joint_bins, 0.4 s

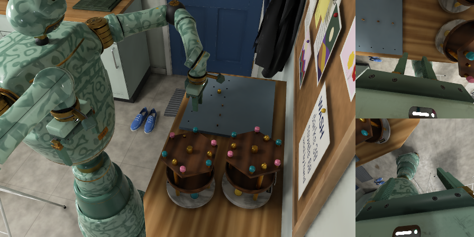R joints 117 54 -82 134 -102 123 -139, 273 -200 419, 0 0 -100, 0 -100 0, 110. L joints 97 50 -101 107 121 -98 88, 439 239 243, 1 -1 -100, 2 -100 1, 36. Torso joints 473. Base. Camera 744 -541 1016, -32 63 -71, 91 41 -5

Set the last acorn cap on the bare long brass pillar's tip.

128 128 128 128 128 128 128 255 105 165 130 117 105 146 88 83 128 128 128 128
